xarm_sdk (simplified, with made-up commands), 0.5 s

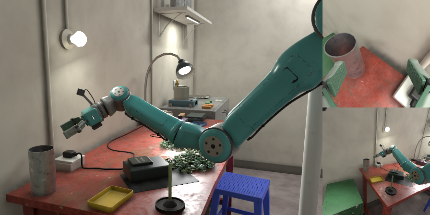R 1108 -10 166, 65 61 -45, 68 -73 0, 96. Camera 462 796 413, 33 -93 -16, -94 -34 0
arm.set_servo_cartesian([1108.2, -9.6, 165.6, 179.9, -63.1, 43.0])
arm.set_gripper_position(847)

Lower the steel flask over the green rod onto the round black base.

arm.set_servo_cartesian([1105.7, 59.7, 149.8, 179.8, -63.1, 43.1])
